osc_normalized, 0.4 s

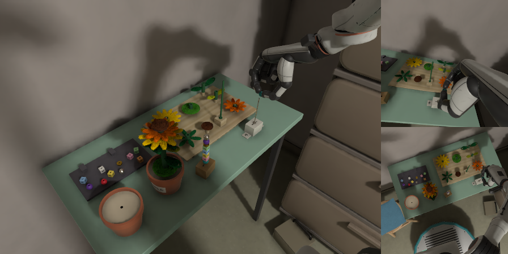R 515 -403 909, 8 33 -94, 98 -21 0, 0, tips 24 50 155, 26 80 157, 9 63 94, -14 59 84, -31 57 76. Base. Camera 156 181 1368, 57 -48 -67, -65 -76 -2

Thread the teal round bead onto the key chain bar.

[0.004, 0.009, 0.000, 0.000, 0.000, 0.000, 1.00, 0.000, 0.000, 0.000, 0.000, 0.000, 0.000, 0.000, 0.000, 0.000, 0.000, 0.000, 0.000, 0.000, 0.000, 0.000, 0.000, 0.000, 0.000]
